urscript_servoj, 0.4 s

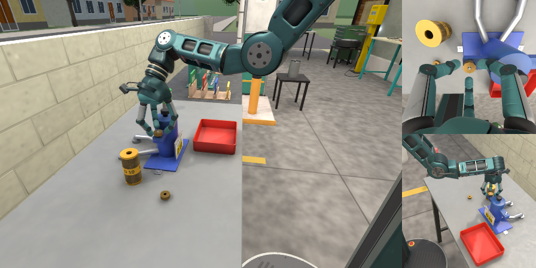R joints -12 26 71 39 -88 103, 514 163 148, 0 0 -100, 2 -100 0, 39, tips 0 -28 153, 24 14 152, -24 14 153. Torso joints 839. Base. Camera 25 518 461, 57 -65 -49, -75 -66 1
servoj([-0.2086, 0.4559, 1.2342, 0.6840, -1.5439, 1.7952])
rq_move(187)
set_thumb([0.000, -0.028, 0.153])
set_index([0.024, 0.014, 0.152])
set_middle([-0.024, 0.014, 0.153])
set_torso([0.839])
set_base([0.000, 0.000, 0.0000])

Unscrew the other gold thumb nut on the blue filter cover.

servoj([-0.2071, 0.4559, 1.1919, 0.6862, -1.5107, 1.7661])
set_thumb([0.000, -0.028, 0.152])
set_index([0.024, 0.013, 0.152])
